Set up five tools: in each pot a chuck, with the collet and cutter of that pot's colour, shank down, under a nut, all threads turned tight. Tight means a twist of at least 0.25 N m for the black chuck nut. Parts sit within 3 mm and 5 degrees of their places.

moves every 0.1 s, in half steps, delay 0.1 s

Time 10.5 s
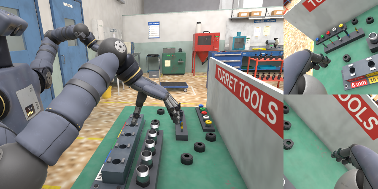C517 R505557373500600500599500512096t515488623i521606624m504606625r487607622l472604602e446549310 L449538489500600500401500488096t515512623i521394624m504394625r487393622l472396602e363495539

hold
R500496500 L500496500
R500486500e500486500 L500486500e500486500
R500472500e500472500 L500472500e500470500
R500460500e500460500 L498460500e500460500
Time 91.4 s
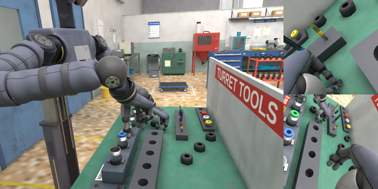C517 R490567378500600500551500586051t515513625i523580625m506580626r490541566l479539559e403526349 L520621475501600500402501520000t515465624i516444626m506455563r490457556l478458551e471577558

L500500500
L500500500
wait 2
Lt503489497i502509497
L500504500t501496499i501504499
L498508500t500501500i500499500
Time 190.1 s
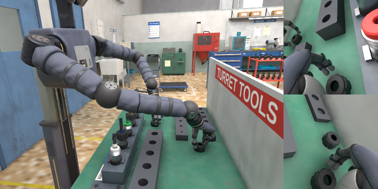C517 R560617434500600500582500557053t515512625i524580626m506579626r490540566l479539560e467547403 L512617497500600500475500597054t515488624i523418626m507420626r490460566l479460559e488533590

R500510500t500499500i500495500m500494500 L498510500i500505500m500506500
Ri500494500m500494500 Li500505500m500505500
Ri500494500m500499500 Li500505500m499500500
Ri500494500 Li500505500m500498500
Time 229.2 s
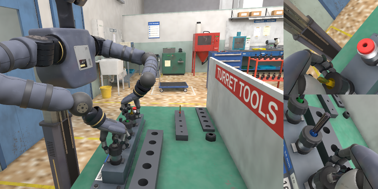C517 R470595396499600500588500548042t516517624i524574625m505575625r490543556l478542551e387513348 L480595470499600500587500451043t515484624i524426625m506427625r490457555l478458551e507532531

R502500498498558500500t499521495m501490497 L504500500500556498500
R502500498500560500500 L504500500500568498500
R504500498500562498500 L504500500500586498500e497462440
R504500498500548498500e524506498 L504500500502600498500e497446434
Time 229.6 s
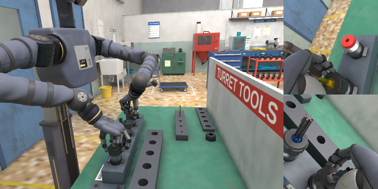C517 R470595396499600500600501506042t515517624i525574625m506575625r490543556l478542551e387514348 L480595470499600499555500416043t514484624i524427625m506427625r490457555l478458551e506530523

L504500498502602498500
R504498498500506500500t502521496 L504500498500592498500e494468462
L504500498500576498500
L502500498500550498500
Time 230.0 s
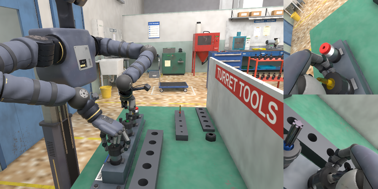C517 R470595396500600500600500490042t514517624i524573625m507575625r490543556l478542551e390515347 L481595470499600500489500401043t514484624i524427625m506427625r490457555l478458551e506521512

R502500498 L502500498500522498500
hold
Rt503522496
Rt503520496i498491498m500491498
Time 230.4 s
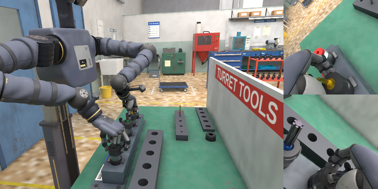C517 R470595396500600500600500490042t514517624i524573625m507575625r490543556l478542551e390515347 L481595470500600500473500404043t514485624i524427625m506427625r490457555l478458551e505519510

R502500498500498500500t501510499i499496499m500496499
R502500498500496500500t499500500i500501500m500501500
Rt499498500i500502500m500502500
R502500500500498500500t499498500i500503500m500503500
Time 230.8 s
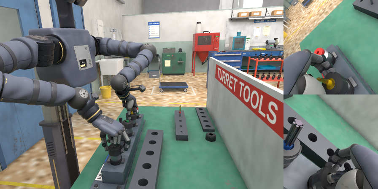C517 R470595396500600500600500492045t515515624i525575625m506575625r490543556l478542551e390515347 L481595470500600500473500404043t514485624i524427625m506427625r490457555l478458551e505519510

R502500500500494502500t499497500i500504500m500504500
R500500500500486502500t499496500i500506500m500506500r500499502l500499502
R500500500500472500500t500497500r500499504l500499503 Lt503480497i499513498
R500502500500452500500t500499500i499503500r501497505l501498506
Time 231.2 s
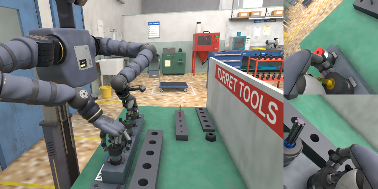C517 R470595396499600500600501499054t514511625i525580625m507581625r490542557l478541552e389515348 L481595470500600500473500404043t514485624i524427625m506427625r490457555l478458551e505519510

R500502500500442500500r500499506l501499504
R500500500500442500500r500500504l500500503
R500500500500444500500r500501503l500500502
R500500498502444500500t501501500r500500502
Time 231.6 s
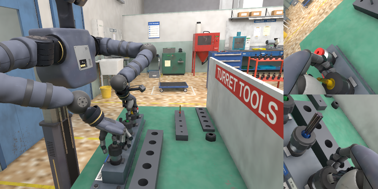C517 R470595396499600499592501539056t514511624i524582625m507582625r490541563l478540557e386513348 L481595470500600500473500404043t514485624i524427626m506427625r490457555l478458551e505519510

R500500500502442500500r500500502
R500500500500442500500l501500501 L502500498
R500500502500440500500r500500501
R500500502500432500500
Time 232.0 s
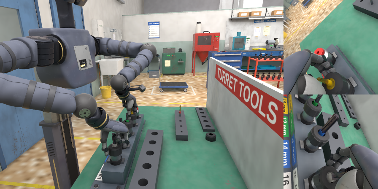C517 R470595395500600500568501573056t515511624i524582625m507582625r490541565l479540558e389513347 L481595470500600500473500404043t514485624i524427626m506427625r490457555l478458551e505519510

R500500502500418500500l500499501
R500500500502404500500e574504499
R500500500502398500500
R502500500500396500500
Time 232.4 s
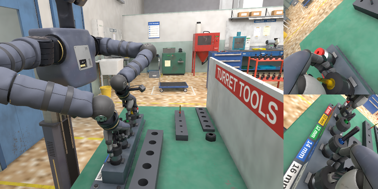C517 R470595396500600500512500599056t515511624i524582625m507582625r490540566l478539560e400515347 L481595470500600500473500404043t514485624i524427626m506427625r490457555l478458551e505519510

R500502502500396500500
R500500500500396500500e588504519
R500500498498396500500
R502500498498396500500
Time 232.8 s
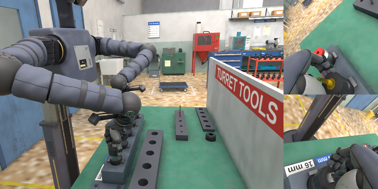C517 R470594396500600501439500579056t515511624i524582625m507582625r490540566l478539560e419517350 L481595470500600500473500404043t514485624i524427626m506427625r490457555l478458551e505519510

R500502498498396500500e574500529 Lt504479496i498513497
R500502498498396500500
R500500498498396500500
R500500500498404500500e542492522
